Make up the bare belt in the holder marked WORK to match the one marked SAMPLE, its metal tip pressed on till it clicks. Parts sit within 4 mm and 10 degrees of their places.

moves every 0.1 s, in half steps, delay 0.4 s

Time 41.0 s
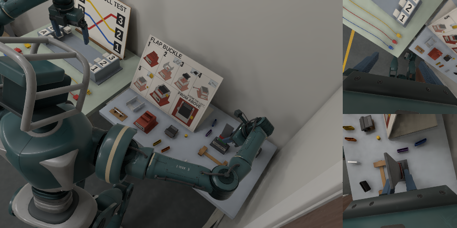C553 R584735393464589528562500578024e557681319 L418668456500600500596500473110e354647437

R499394504500498500503
R498386513
R493402538500494503524
R487432578501488504500e509474586
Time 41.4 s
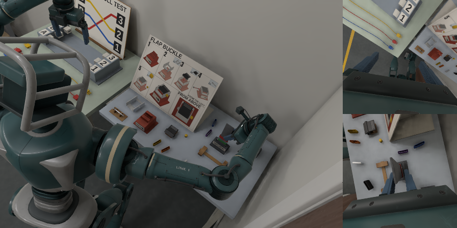C553 R585725393464589528562500578024e557681319 L418668456500600500596500473110e354647437

R482486599501484504523e509476598
R482544596501484504500e501492581
R485592579504486504500e500510562
R490612564503490503500
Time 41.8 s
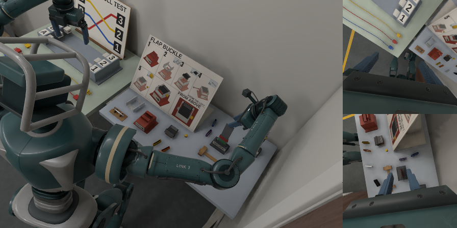C553 R584706398462588528560500580040e558679325 L418668456500600500596500473110e354647437

R493618552503492503500
R491616545503494503500
R494596537503494500500
R494568525
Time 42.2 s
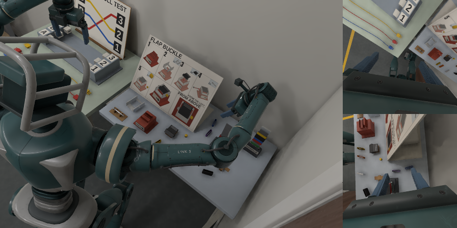C553 R580716416457587525550501586059e559677342 L418668456500600500596500473110e354646437

R497536514500498500500
hold
R501504501
hold
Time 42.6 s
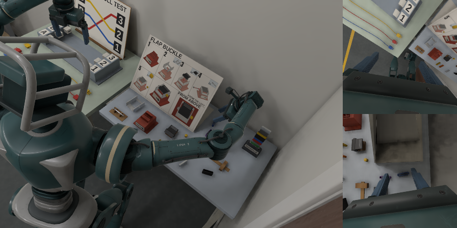C553 R578739426454586523546500589059e557684355 L419668457500600500596500473110e354646437

R500500500
R500504500
R500514500
R499530499
R499544499
